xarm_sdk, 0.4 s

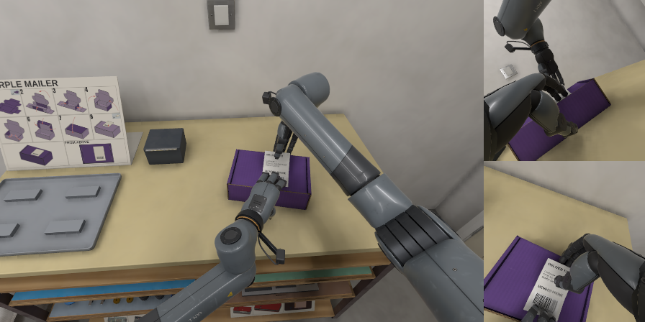R 669 -14 964, -37 20 -91, 92 -8 -39, 28, tips 17 25 123, 26 69 125, 6 69 125, -15 69 121. L 541 -18 909, 64 -24 -73, -72 16 -68, 61, tips 16 -8 124, 27 -85 125, 6 -86 124, -16 -85 121. Base. Camera 130 12 1444, 70 11 -70, 15 -99 0
right.set_servo_cartesian([669.0, -13.9, 963.9, -156.7, -8.8, 81.2])
right.set_gripper_position(247)
right.move_thumb(17.0, 24.6, 123.3)
right.move_index(25.5, 69.1, 124.6)
right.move_middle(5.6, 68.9, 124.8)
right.move_ring(-14.6, 69.0, 120.7)
left.set_servo_cartesian([540.6, -18.2, 909.4, -137.0, -4.2, -106.1])
left.set_gripper_position(538)
left.move_thumb(16.4, -8.4, 124.0)
left.move_index(27.0, -85.2, 125.1)
left.move_middle(5.6, -86.1, 124.2)
left.move_ring(-16.0, -85.2, 121.3)
base.move(0.0, 0.0, 0.0)

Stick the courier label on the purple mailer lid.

right.set_servo_cartesian([679.4, -14.3, 964.5, -160.6, -9.6, 81.8])
right.set_gripper_position(248)
right.move_thumb(16.8, 25.2, 123.3)
right.move_index(25.2, 69.1, 124.2)
right.move_middle(5.6, 68.7, 125.0)
right.move_ring(-14.8, 69.0, 120.7)
left.set_servo_cartesian([540.2, -17.8, 904.1, -137.9, -4.5, -106.0])
left.set_gripper_position(408)
left.move_thumb(16.5, -8.5, 124.0)
left.move_index(27.1, -85.0, 125.1)
left.move_middle(5.6, -71.1, 122.2)
left.move_ring(-16.0, -85.1, 121.4)
